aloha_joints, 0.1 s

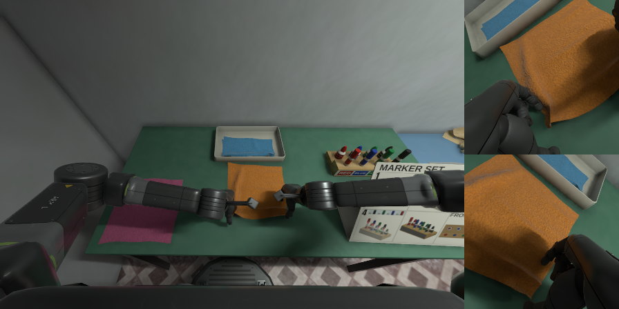R joints 72 55 -119 121 28 -54 93, 324 -196 31, -24 8 -97, 97 5 -24, 38, tips 15 10 124, 15 84 125, 6 43 74, -10 40 66, -21 39 59. L joints 57 26 -103 114 27 -75 100, 303 4 29, -24 -12 -96, -97 8 24, 39, tips 15 -10 124, 15 -84 126, 6 -44 74, -10 -40 66, -21 -39 59. Torso joints 392. Base. Head 0 52. Camera 67 -1 677, 62 0 -79, 0 -100 0
[0.995, 0.447, -1.789, 1.996, 0.465, -1.305, 1.742, 0.40, 0.015, -0.010, 0.124, 0.015, -0.084, 0.126, 0.006, -0.044, 0.074, -0.010, -0.040, 0.066, -0.021, -0.039, 0.059, 1.263, 0.951, -2.074, 2.111, 0.490, -0.938, 1.618, 0.40, 0.015, 0.010, 0.124, 0.015, 0.084, 0.125, 0.006, 0.043, 0.074, -0.010, 0.040, 0.066, -0.021, 0.039, 0.059, 0.392, 0.000, 0.000, 0.000, 0.001, 0.907]

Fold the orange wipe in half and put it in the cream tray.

[0.988, 0.449, -1.792, 2.013, 0.453, -1.320, 1.752, 0.40, 0.015, -0.010, 0.124, 0.015, -0.084, 0.126, 0.006, -0.044, 0.074, -0.010, -0.040, 0.066, -0.021, -0.039, 0.059, 1.253, 0.959, -2.073, 2.130, 0.473, -0.949, 1.628, 0.40, 0.015, 0.010, 0.124, 0.014, 0.084, 0.126, 0.006, 0.043, 0.074, -0.010, 0.040, 0.066, -0.022, 0.039, 0.059, 0.392, 0.000, 0.000, 0.000, 0.001, 0.907]
